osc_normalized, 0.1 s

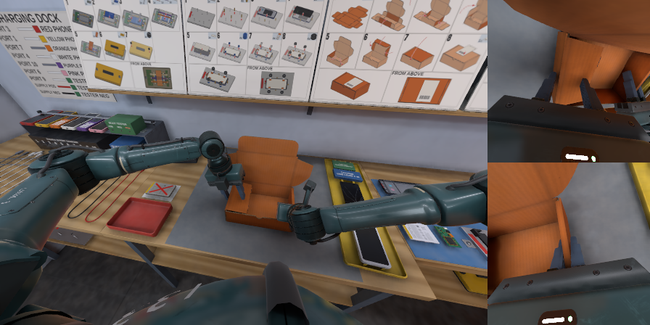R 457 -88 29, 68 0 -74, 0 -100 0, 9. L 450 108 66, 0 -27 -96, -2 -96 27, 47. Base. Camera 111 15 509, 75 14 -65, 18 -98 0

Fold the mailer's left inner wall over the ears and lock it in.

[0.000, 0.000, 0.000, 0.000, 0.000, 0.000, 1.00, 0.001, 0.005, -0.042, 0.100, -0.003, 0.000, 0.26, 0.000, 0.000, 0.000]
